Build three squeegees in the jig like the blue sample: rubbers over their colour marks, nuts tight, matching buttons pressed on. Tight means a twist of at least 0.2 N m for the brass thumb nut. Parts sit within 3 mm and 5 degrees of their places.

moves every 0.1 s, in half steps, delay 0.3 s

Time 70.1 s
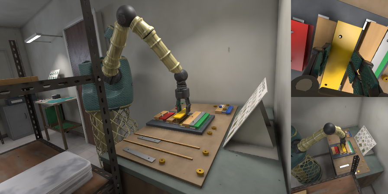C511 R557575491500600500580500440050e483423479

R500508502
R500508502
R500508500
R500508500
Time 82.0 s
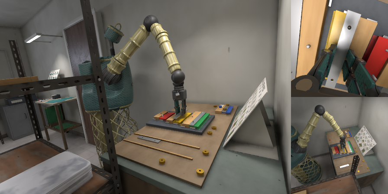C511 R552576488500600500421500561026e522418548

R498496502500498500500
hold
hold
R500502500
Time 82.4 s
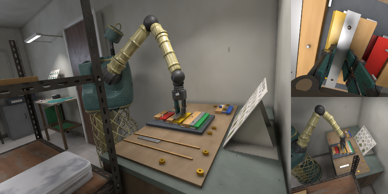C511 R551576489500600500420500561026e521418548

R500504500
R500506500
R500508500
R500510502
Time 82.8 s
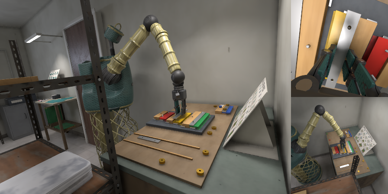C511 R551577488500600500420499560026e522418548

R500508502
hold
hold
hold
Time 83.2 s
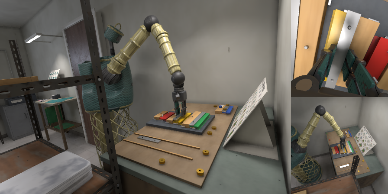C511 R551579488499600500420499560026e522420547

hold
hold
R500498502
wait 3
R500498502500500500511
hold
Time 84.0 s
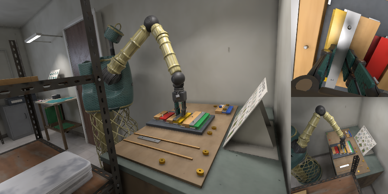C511 R552579489500600500420499560026e522419547

hold
hold
R500492500
R500474500
R491454493500494500500
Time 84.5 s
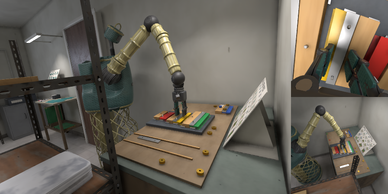C511 R552579489500600500420499560038e522419547

R472440478500480500500
R450448458500464500500
R431474437500446500500
R420496424502434500500
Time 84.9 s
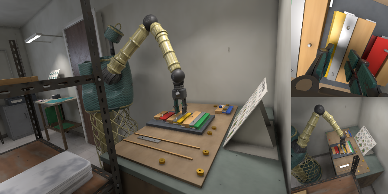C511 R550572488500600500418500557038e517413548

R413502421500432502500
R413500421500432500500
R414498425500430500500
R414498425498430500500
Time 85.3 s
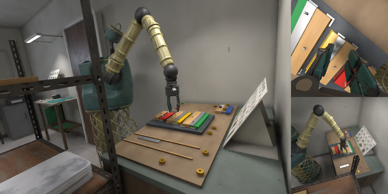C511 R534567473500600501402500518038e501405526

R413500421498432500500
R415500420498432502500
R416500422498432502500
R422512432498438502500
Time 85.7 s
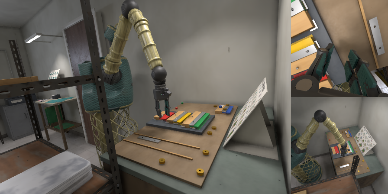C511 R515566457501600501406501465038e481403503

R440534447498452500500
R465548465498470500500
R487544485498488502500
R498530498
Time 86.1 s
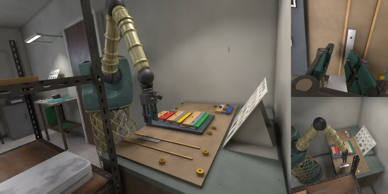C511 R497569441500600501433501425038e463406486

R500510504500500500500
hold
hold
R500500500
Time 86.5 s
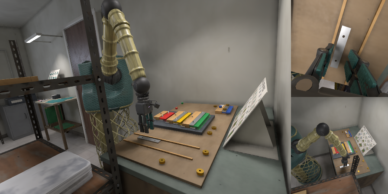C511 R494578438499600501441500420038e464411480

hold
hold
R500498502
hold
